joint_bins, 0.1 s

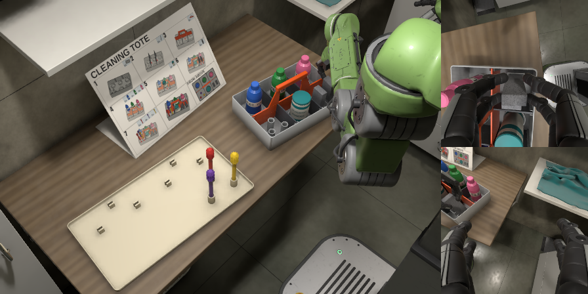R joints 79 -16 40 97 109 -144 66, 326 -489 259, 73 16 -67, 36 -92 18, 126, tips 18 -74 147, 18 74 147, -18 74 147, -18 -74 147. L joints -51 3 60 30 34 -94 66, 403 -241 126, 7 -26 -96, -97 20 -12, 21, tips 18 20 145, 18 -17 144, -18 -26 146, -18 27 146. Torso joints 839. Base. Camera -79 778 1204, 41 -43 -80, -73 -68 -1

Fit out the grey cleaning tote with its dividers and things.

128 128 128 128 128 128 128 255 128 128 128 128 128 128 128 128 128 128 128 128 128 127 128 129 128 130 128 42 128 128 128 128 128 128 128 128 128 128 128 128 128 128 128 128
